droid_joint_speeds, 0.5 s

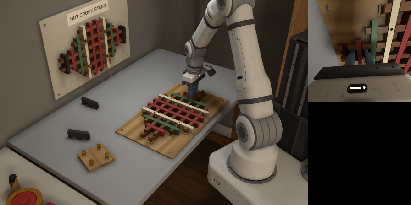R joints 105 26 117 0 37 -35, -56 -448 830, 0 0 -100, 94 34 0, 27. Torso joints 416. Base. Camera 803 534 1671, -46 -69 -56, -83 56 -2

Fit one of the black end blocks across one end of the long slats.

[-0.32, -0.03, -0.24, -0.01, 0.27, 0.30, 0.75, 0.000, 0.000, 0.000, 0.000]
